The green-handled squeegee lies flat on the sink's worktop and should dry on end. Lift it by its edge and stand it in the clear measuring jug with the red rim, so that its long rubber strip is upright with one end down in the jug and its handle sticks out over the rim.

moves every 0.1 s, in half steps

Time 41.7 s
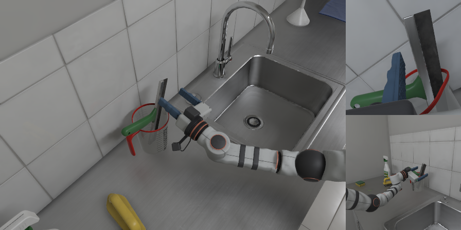C549 R490655403428482567559535573096e594676354

R548484455
R536488468
R517492487
R504496498500500500500
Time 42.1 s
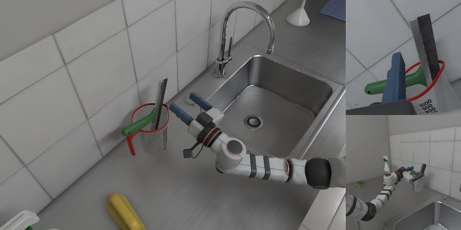C549 R497653396428482567559535573096e599682353

hold
hold
R504496496
hold
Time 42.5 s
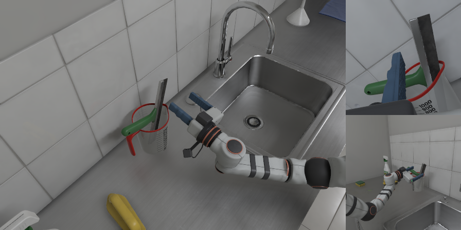C549 R497653397428482567559535573096e599682353

hold
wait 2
R500500500
hold
hold
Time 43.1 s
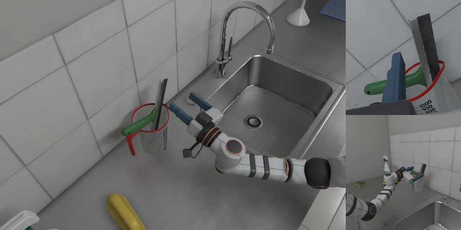C549 R496653397428482567559535573096e599681353

hold
hold
hold
hold
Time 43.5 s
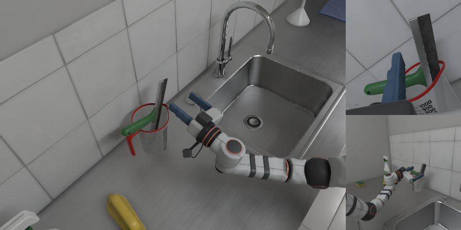C549 R496653397428482567559535573096e599681353

hold
hold
hold
hold
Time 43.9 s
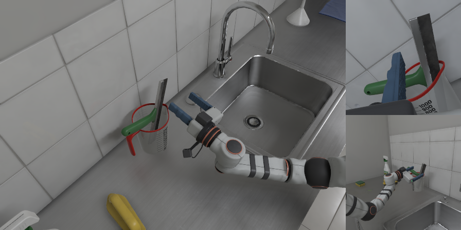C549 R496653397428482567559535573096e599681353

done
